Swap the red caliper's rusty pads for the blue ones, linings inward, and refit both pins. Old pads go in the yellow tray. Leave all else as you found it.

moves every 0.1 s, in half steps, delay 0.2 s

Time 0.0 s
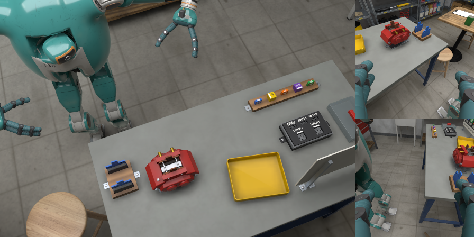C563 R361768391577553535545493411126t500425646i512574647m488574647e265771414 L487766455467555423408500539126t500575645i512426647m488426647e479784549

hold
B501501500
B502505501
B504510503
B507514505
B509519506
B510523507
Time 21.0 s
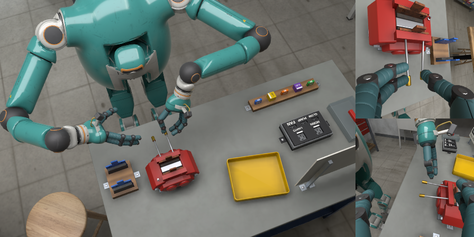C563 R444768379572553545557493418126t500425646i512574647m488574647e345771389 L479789383463580453413452487018t500518645i512482646m488483647e561754452

L515486468476548487500
L515486468476548487500
L515486468476548487500
L513488468474548487500
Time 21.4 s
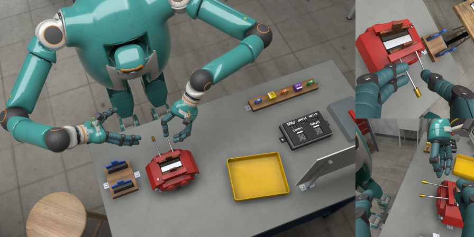C563 R444768379572553545557493418126t500425646i512574647m488574647e345771389 L481786376453577456412462527018t500518645i512482646m488483647e562752453

L512490470472548486500
L508494471472548488500
L506502473471546490500
L499512475469544490500
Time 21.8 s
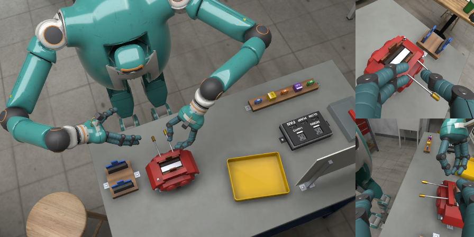C563 R444768379572553545557493418126t500425646i512574647m488574647e345771389 L484783369445573460425478563018t500518645i512482646m488483647e560752451

L494518478471542490500
L491520486477532493500
L492520490482522496500
L495514497
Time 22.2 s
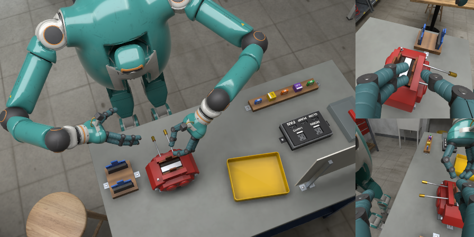C563 R444768379572553545557493418126t500425646i512574647m488574647e345771389 L484785363437569464450499587018t500518645i512482646m488483647e557757448

hold
hold
hold
L493510494
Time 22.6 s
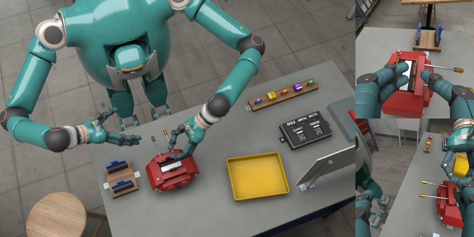C563 R444768379572553545557493418126t500425646i512574647m488574647e345771389 L482787362435567465459507591018t500518645i512482646m488483647e556760447

L488522491
L484528490
L485526493
L489522496
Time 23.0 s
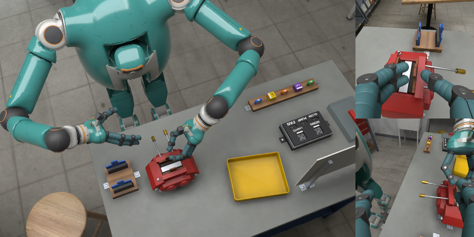C563 R444768379572553545557493418126t500425646i512574647m488574647e345771389 L481790361435567465459507591018t500518645i512482646m488483647e555761446

L493518496
L496512497
hold
hold
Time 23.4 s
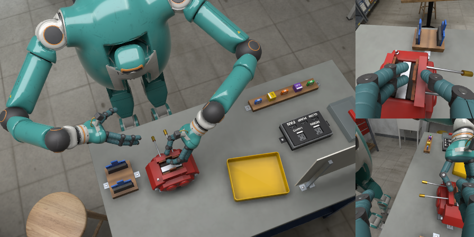C563 R444768379572553545557493418126t500425646i512574647m488574647e345771389 L478795360435567465459507591018t500518645i512482646m488483647e553764445

Lt500496500i500504500m500504500
Li500505500m500505500
Lt500496500m500505500
Lt500496500i500505500m500505500
Lt500496500i500505500m500505500
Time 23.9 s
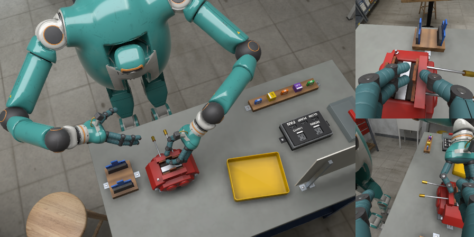C563 R444768379572553545557493418126t500425646i512574647m488574647e345771389 L478795360435567465459507591013t500515645i512485646m488486647e553764445

Lt500496500i500505500m500505500
Lt500496500i500505500m500506500
Lt500501500i500505500m500501500
Lt500493497i500505498m500506497
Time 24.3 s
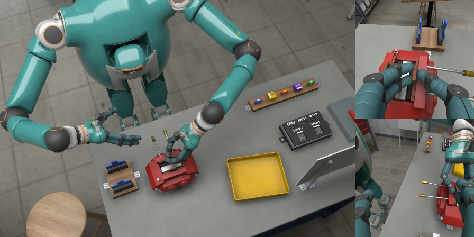C563 R444768379572553545557493418126t500425646i512574647m488574647e345771389 L478795360435567465459507591004t500511645i512491647m488491647e553764445

Lt500480489i500514492m500516491
Lt500468479i500523486m500525485
Lt500472483i500520489m500521488
L500494500t500476486i500518491m500519490
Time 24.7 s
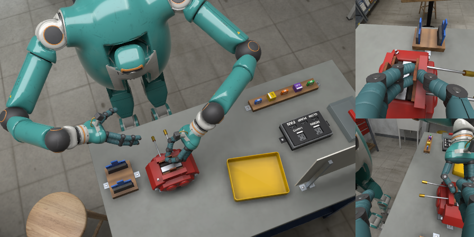C563 R444768379572553545557493418126t500425646i512574647m488574647e345771389 L478795360435567465459507591000t500510645i512493646m488493646e553764445

L500476500
L498452500t500475485i500519490m500520489
L498438500t500472483i500522488m500523488
L502434500t500469480i500524486m500525486
L515434499502498500500t500468478i500525485m500526485
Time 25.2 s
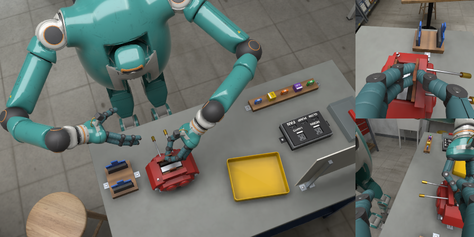C563 R444768379572553545557493418126t500425646i512574647m488574647e345771389 L478791360435567465459507591000t500509644i512493646m488493646e553762444

L529438498502494500500m500527484
L556446497505486505500
L580456498509480508500
L588474498511474508500
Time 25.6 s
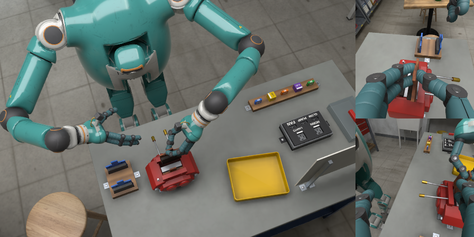C563 R444768379572553545557493418126t500425646i512574647m488574647e345771389 L481777360435568464457506590000t500509644i512493646m488493646e555754444

L586494497512470509500
L582504497514468511500
L578504496512468513500
L578506498512468513500
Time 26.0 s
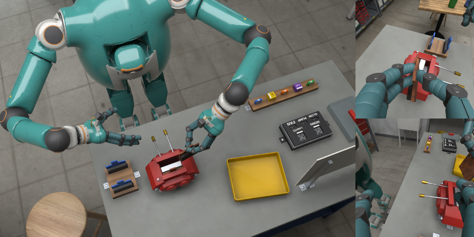C563 R444768379572553545557493418126t500425646i512574647m488574647e345771389 L499771359439567458441496580000t500509644i512493646m488493646e561751451

L578506498511468515500
L578506496511468515500
L576510497511470515500
L576514497509470514500
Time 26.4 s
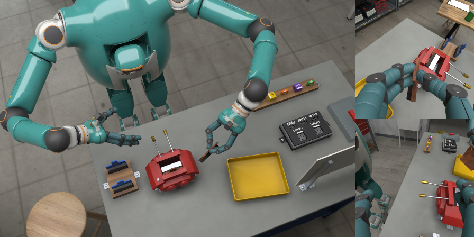C563 R444768379572553545557493418126t500425646i512574647m488574647e345771389 L517772358443565449424483563000t500509644i512493646m488493646e565751458

L574516497509468516500
L574520499509468516500
L572526498509470516500
L570530498509470518500
